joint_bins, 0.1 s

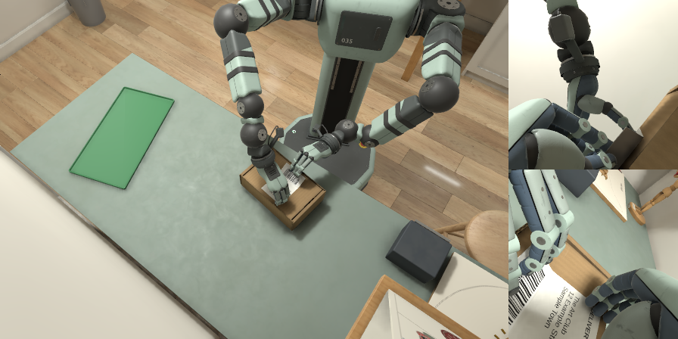R joints 115 30 42 81 18 -19 -71, 611 -152 929, 1 0 -100, 69 73 1, 46, tips 13 9 104, 18 68 105, 4 67 104, -10 70 102. L joints 96 1 32 97 -57 56 -91, 541 -115 937, 65 -46 -61, -47 39 -79, 0, tips 15 -33 104, 21 -42 106, 3 -41 105, -10 -51 101. Torso joints 719. Base. Camera 1061 -83 1878, -46 -14 -88, -24 97 -3

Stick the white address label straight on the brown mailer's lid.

128 128 128 128 128 128 128 145 128 128 128 128 128 128 128 128 129 128 128 128 129 128 128 129 129 128 128 2 128 128 128 128 128 128 128 128 128 128 128 128 128 128 128 128
